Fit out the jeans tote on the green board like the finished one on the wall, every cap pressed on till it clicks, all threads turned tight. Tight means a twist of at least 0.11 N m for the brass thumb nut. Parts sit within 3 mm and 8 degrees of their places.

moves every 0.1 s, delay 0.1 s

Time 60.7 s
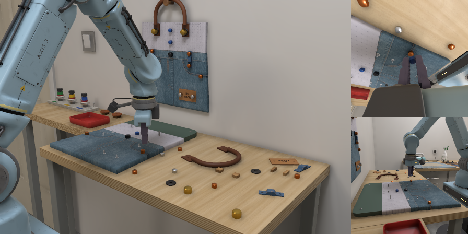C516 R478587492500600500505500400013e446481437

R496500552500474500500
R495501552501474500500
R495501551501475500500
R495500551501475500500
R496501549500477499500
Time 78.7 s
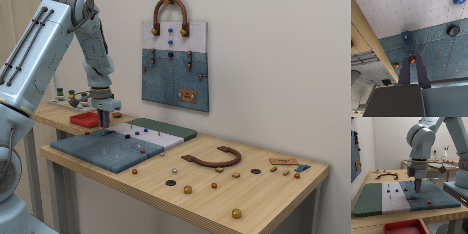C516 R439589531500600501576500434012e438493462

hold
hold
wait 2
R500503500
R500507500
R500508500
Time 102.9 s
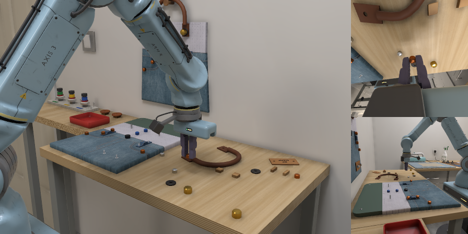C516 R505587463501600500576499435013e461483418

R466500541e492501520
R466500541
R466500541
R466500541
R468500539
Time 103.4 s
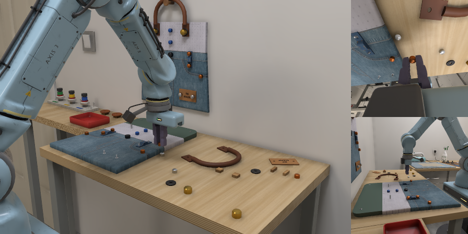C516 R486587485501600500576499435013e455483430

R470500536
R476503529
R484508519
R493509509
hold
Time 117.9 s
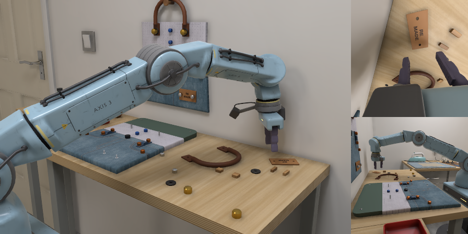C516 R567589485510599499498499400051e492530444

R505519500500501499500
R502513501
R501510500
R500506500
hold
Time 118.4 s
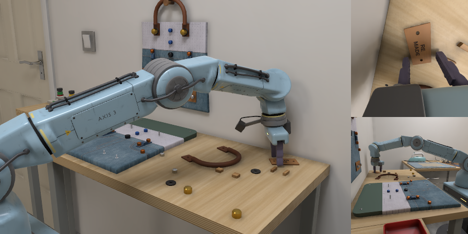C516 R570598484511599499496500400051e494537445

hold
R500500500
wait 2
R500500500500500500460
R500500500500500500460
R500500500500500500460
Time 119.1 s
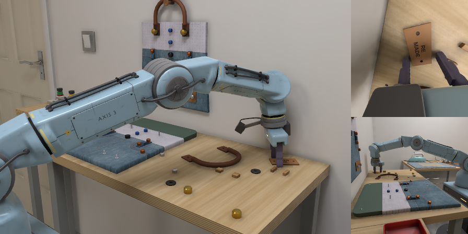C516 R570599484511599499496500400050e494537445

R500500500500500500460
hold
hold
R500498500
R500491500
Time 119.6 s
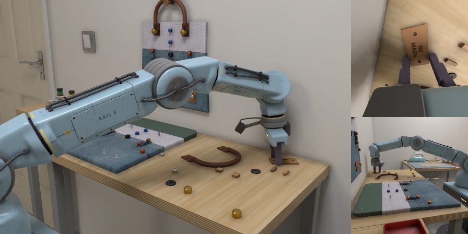C516 R570599484511599499496500400038e494537445

R498482500500499500500
R491474499500494500500e494476493
R482472499500489500500e490463488
R473481498500484500500
R467494499500480501500
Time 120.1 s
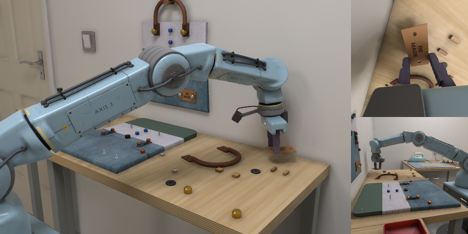C516 R566589484511599500505500400037e491527442

R463499498500477501500
R457500497500474500500
R451500497500470500500
R449500497500469500500
R449500497500469500500
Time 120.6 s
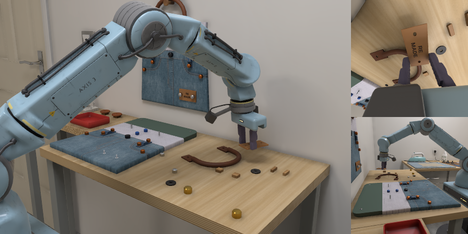C516 R545587483510599505549500413037e481505432

R450500497499470500500
R449500497499469501500
R449500497500469501500
R450500496500470500500
R449500497500469500500
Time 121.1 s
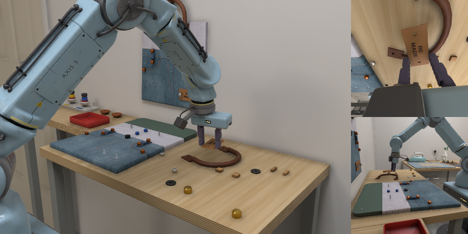C516 R517587481505599509589499455037e471492424

R449500497500469501500e488487487
R449500496500469501500e489489487
R450500496500470500500
R450500497500470500500
R451500497500470501500
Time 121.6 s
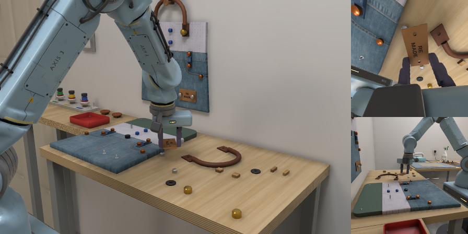C516 R488587480499599511599499514037e463484417

R450500496500469501500
R450500496500470500500
R454500497500472500500
R462502498500477500500
R476507498500486501500
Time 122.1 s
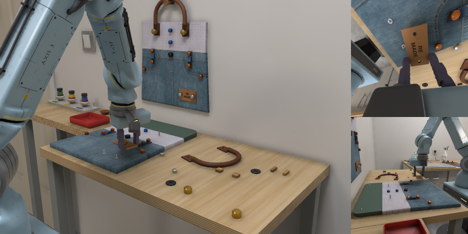C516 R461587478494599508576499565037e455480416

R487509499500492501500
R496506500
hold
hold
hold
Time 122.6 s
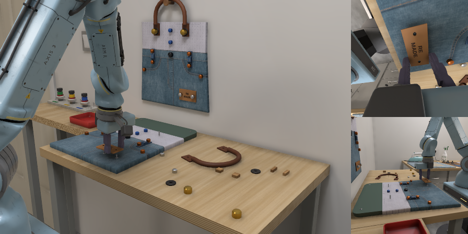C516 R454590478492599507565500576037e456480418

hold
R500501500
R500503500
R500505500
R501506500
R500505501
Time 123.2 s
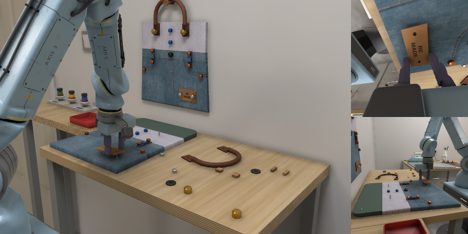C516 R454592478492599507565500576037e456481418

R500505500
R500505500
R500505500
R500505500
R500503500
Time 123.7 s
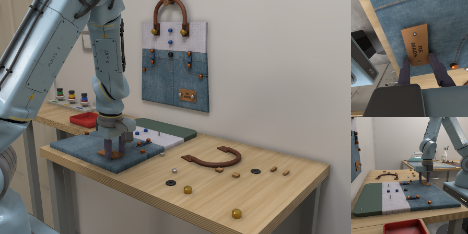C516 R454594478492599507565500576037e458482420

hold
hold
R500500500500500500511
hold
hold
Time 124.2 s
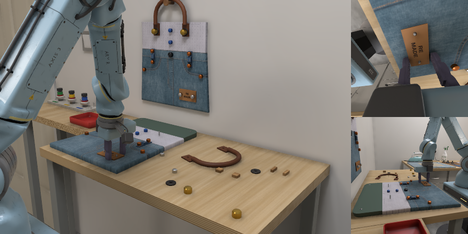C516 R454595478492599507565500576046e458482421

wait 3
R500499499
R499497499
R499489499
R503483499499503500477
R514482496499515500500
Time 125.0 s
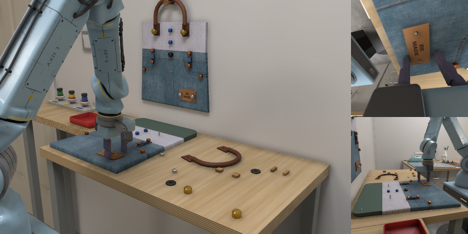C516 R454593477492599507565500576049e457481419

R526486493498527500500
R534493491497535500500
R538498490497539500500e500500497
R539500489497541499500e503501499
R539500489497541499500e503502502
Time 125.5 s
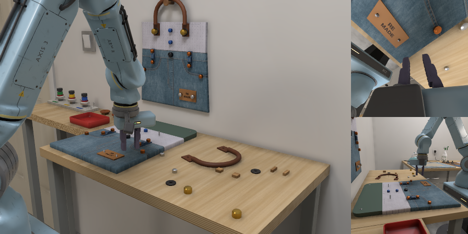C516 R468587473495600507594502534026e453478415

R539500490497541500500
R540501489497541500500
R538503489496539499500
R534507490497536500500
R525514493498526500500
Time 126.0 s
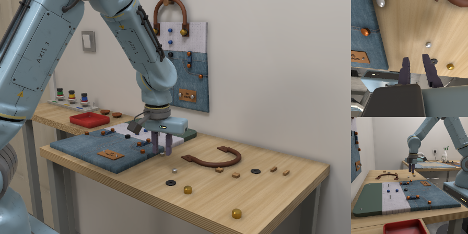C516 R490587467500600502591501458026e456480417

R513521496499515500500
R505520499499506499500
R501516499
R500512500
R500508501
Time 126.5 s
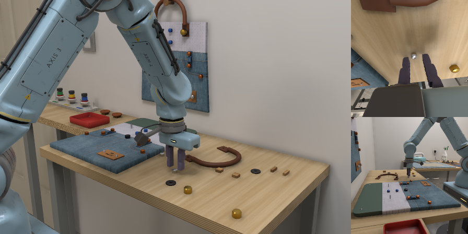C516 R497596465500600500575500434026e463485421

R500504500
hold
R500500500
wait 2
R500500500500500500475
hold
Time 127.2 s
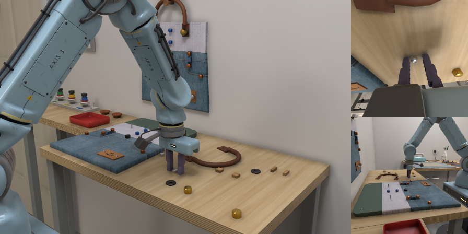C516 R497599465501600500576499435026e464486422

hold
hold
hold
hold
R500495500
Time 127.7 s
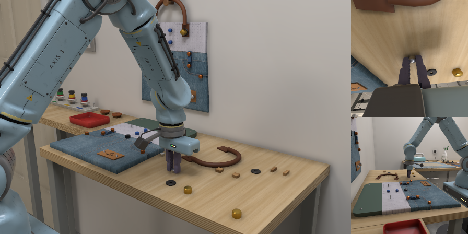C516 R497599465501600500576499435012e464486422

R500485500
R494477503
R483472509
R470477515
R458488520
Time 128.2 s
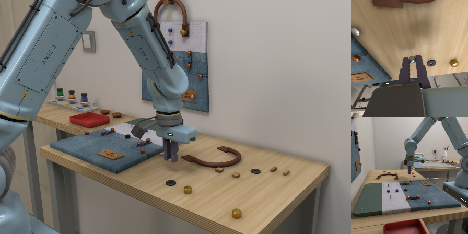C516 R494590466501600500576499435012e457482420

R452497523e481493510
R451500524
R451500524
R451501524
R453500523
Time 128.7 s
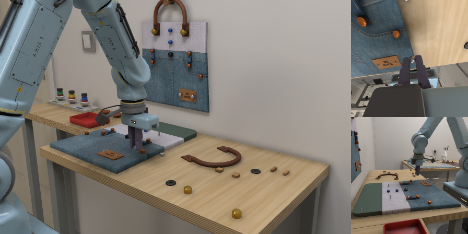C516 R469587479501600500576499435012e446477426

R457500521
R466503517
R477507512
R489507506
R496504502
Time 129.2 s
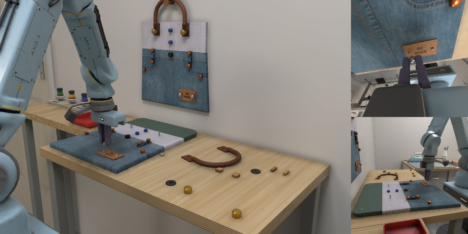C516 R448588489501600500576499435012e439477434

hold
hold
hold
hold
R500503500
R500507500
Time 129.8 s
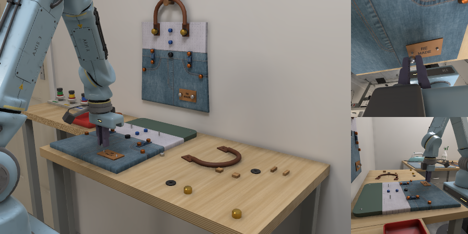C516 R447589490501600500576500435012e439478435

R501508500
R501507499
R500506499
R500506500
R500506500
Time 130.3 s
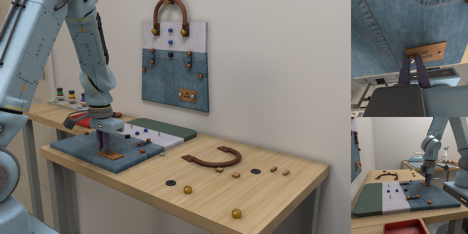C516 R447593490501600500576500435012e440479437

R500507500
R500510500
R500512500
R500512499500500501500
hold
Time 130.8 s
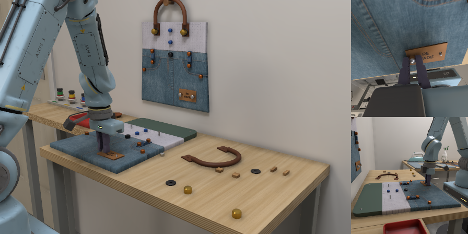C516 R447594490501600500576499435012e440480439

hold
R500507499
R500502499500500501510
R500501499
hold
hold
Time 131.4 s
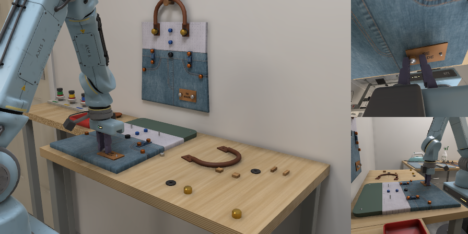C516 R447594490501600501576500435023e440480438

hold
hold
R499495500
R499489501499500500503
R501480501500502500500
R507477501500507500500
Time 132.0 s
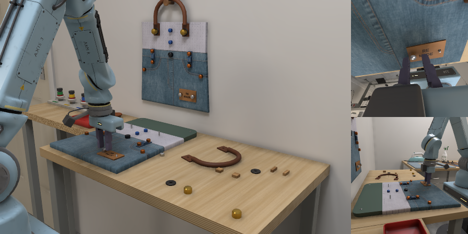C516 R447590490500600500575500434026e440479437

R523484502500520500500
R538495505500534500500e512505501
R546501506500541500500
R548503505500543500500
R547503506500543500500
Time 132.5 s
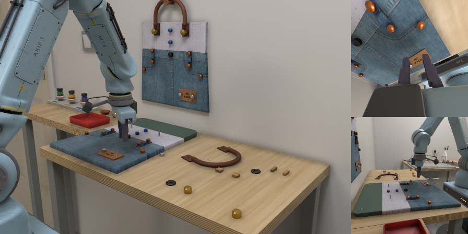C516 R464585492501600500531500405026e442479434

R548504505500543500500
R547506505500542500500
R544509505500539500500
R529516504500526500500
R516522501500515500500
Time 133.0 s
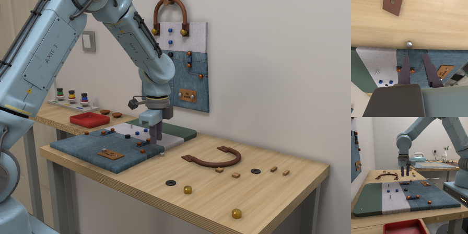C516 R489589495500600500456500410026e450486442

R506522500
R502516500
R500511500500500499500
R500509500
hold
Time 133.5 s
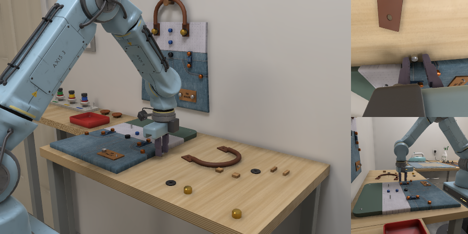C516 R492598495501600500449500414026e455491447

hold
R499500500
hold
hold
hold
R500500500500500500475
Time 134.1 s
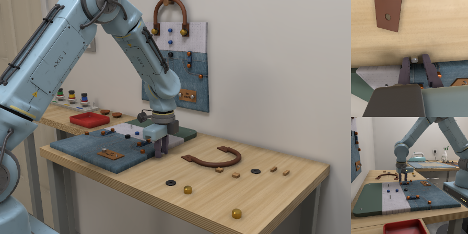C516 R491599495501600500449500414026e455491447

hold
hold
hold
hold
hold
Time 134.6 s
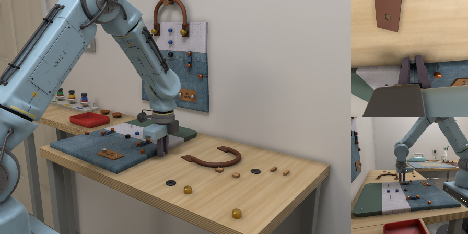C516 R491599495501600500449500414013e455491447

R500495500
R500488500
R497480499500496500500
R490473496500488500500
R481475492500477500500e489483478
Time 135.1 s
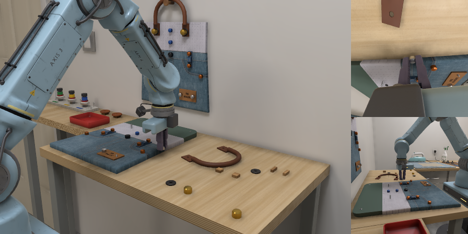C516 R490592494501600500453500412012e453489445

R472486488500467501500
R468496486500462501500
R465499486500460500500
R465500486500459500500
R466500486500459500500
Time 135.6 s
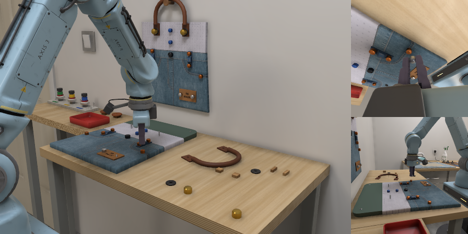C516 R472587487501600500525500403012e446480433

R468500487500461500500
R470500488500465500500
R478503491499473500500
R486506494500483500500
R492507497500491500500
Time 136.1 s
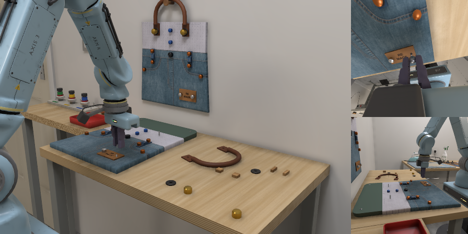C516 R459588482501600500572500431012e441477429

R497504499
hold
hold
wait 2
R500504499
R500507499
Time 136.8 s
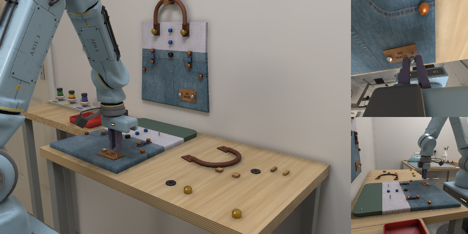C516 R457589481501600500576500435012e442477429

R500508500
R500506500
R500506500
R500506500
R500506500
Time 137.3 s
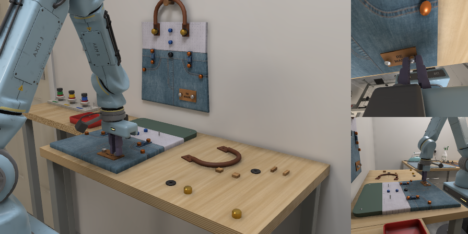C516 R457593481501600500576500434012e443478431

R500507500
R500510500
R500512500
hold
hold
